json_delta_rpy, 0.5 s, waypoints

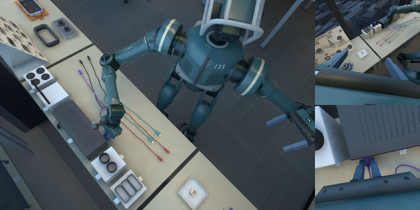R 532 -272 49, 31 -11 -94, -34 -94 -1, 18. L 306 359 403, 57 -60 -56, -82 -45 -35, 110. Base. Camera 760 -4 1038, -46 -11 -88, -45 88 12

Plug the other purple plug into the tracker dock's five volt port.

{"right": {"position": {"x": -10.6, "y": 2.7, "z": 16.2}, "rotation": {"roll": 0.3, "pitch": 0.7, "yaw": -0.5}, "grip": 0.25}, "left": {"position": {"x": -0.1, "y": 0.0, "z": 0.0}}}
